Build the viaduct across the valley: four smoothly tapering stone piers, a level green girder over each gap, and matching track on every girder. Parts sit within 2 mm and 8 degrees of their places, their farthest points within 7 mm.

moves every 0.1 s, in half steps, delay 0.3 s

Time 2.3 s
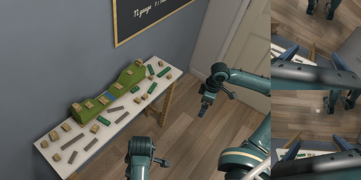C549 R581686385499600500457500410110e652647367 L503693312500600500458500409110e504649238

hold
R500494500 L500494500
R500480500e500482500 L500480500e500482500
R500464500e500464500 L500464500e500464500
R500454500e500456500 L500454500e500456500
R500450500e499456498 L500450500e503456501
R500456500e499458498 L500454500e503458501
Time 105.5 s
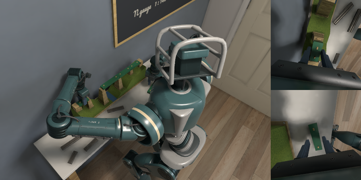C549 R535756480499600500587501451042e601686513 L429730422500600499573499432041e430666348

R500502500500500500460 L500474496500498500500
L501460478500492500500
R500496500 L504454454500488500495
R500488500 L506476425500486500500
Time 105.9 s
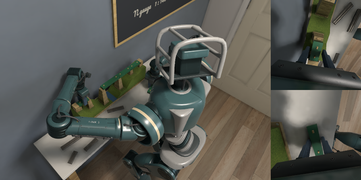C549 R535760480499600500587501451027e601687514 L429727422501600499574499432042e431665347

R498476497 L508508405500484500500e520514406
R484458488500502500500 L507530399500482500500e526526400
R466442478500504500500 L505538400500484500500
R447442464500506500500 L501544401499484498500
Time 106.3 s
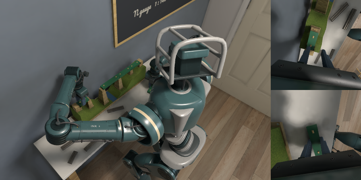C549 R535759480498600500587501451027e601687513 L430720412500600499579499438037e432665338

R431448452500506500500e402478510 L494546402499482498500
R423454447500506500500e391476503 L489548405498482501500
R420460445500506500500e388480493 L485550405498484501500
R418462446500506500500e389482483 L478550409500484500500
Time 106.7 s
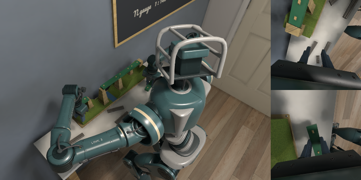C549 R528748475498600500586501448027e592683515 L431728390501600500586500449037e439672316

R417464448500506500500e396480475 L473552412500484500500
R415464452498506501500 L471552422500484500500
R411464454498506501500 L478550437500486500500
R411464457500506500500 L486540460498492501500
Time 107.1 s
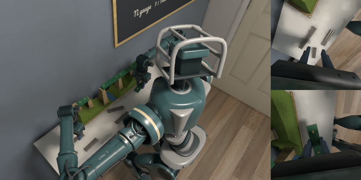C549 R509738462499600500583501444027e561677512 L427740367501600500592500462037e455684295

R409466462501506502500 L494528481498496501500
R408466465501506502500 L497514495
R408466468498506501500 L500504500500498500500
R406466469499506503500e436476440
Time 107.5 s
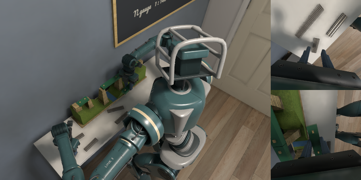C549 R489730452500600500580500440027e542674503 L423750355500600500595500470037e461686291

R405466471501508502500
R403468472501506502500
R403474472501506502500
R413488476501506502500
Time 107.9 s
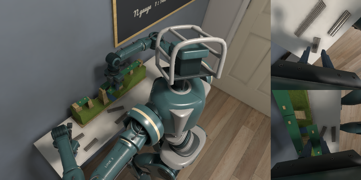C549 R469722445499600499577500436027e527670489 L423751355500600500596500471037e461686291

R426504480501504502500
R453518490
R478522499501502502500
R494514501
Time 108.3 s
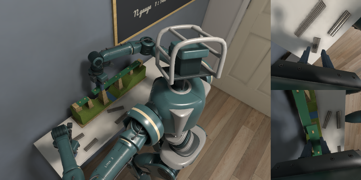C549 R449718438500600499574500433027e515670471 L423751355500600500596500471037e461686291

hold
hold
hold
R499506503
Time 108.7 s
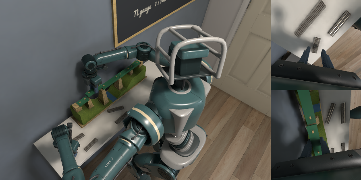C549 R444721437499600499573500432027e513672469 L423751355500600500596500471037e461686291

R499512503497500499500
R501514502
R500512500
R500516500
R500520500
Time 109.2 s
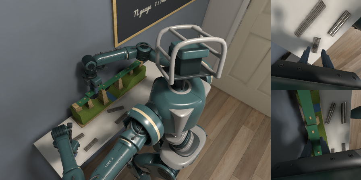C549 R444723438499600499573500432027e513673469 L423751355500600500596500471037e461686291

R500518500
R500514500
R500518500
R501518502e502500503
